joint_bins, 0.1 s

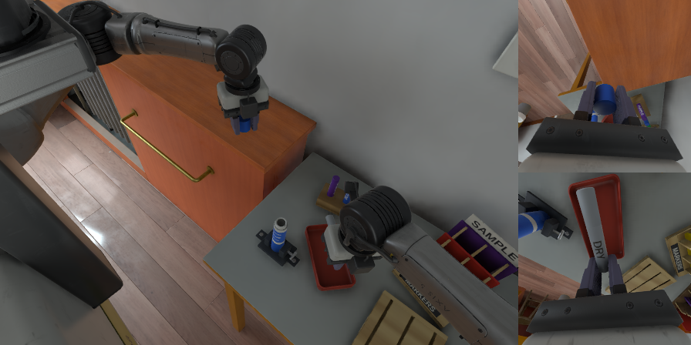R joints 86 45 -96 122 -98 80 -155, 431 -159 95, 3 6 -100, 80 -60 -1, 15. L joints 89 43 -84 111 90 -94 133, 486 176 175, 1 0 -100, 91 -42 1, 29. Torso joints 349. Base. Camera 148 -204 650, 44 43 -79, 72 -70 2

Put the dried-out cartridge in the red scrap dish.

126 128 127 127 125 126 127 22 128 128 128 128 128 128 128 57 128 128 128 128
